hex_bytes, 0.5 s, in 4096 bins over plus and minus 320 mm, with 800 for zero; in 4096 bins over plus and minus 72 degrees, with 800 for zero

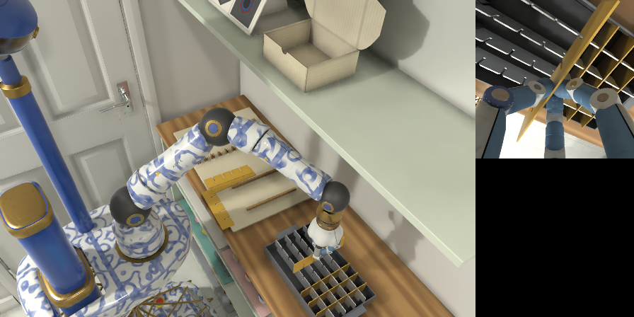R 219 1000 600, 1 100 2, 50 1 -86, 0, tips 0 -9 146, 5 3 146, -6 3 146. Base. Camera 1126, -1 72 70, 100 1 0

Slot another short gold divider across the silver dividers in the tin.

7F383186F800800800F09800800800800800800800800800800800800
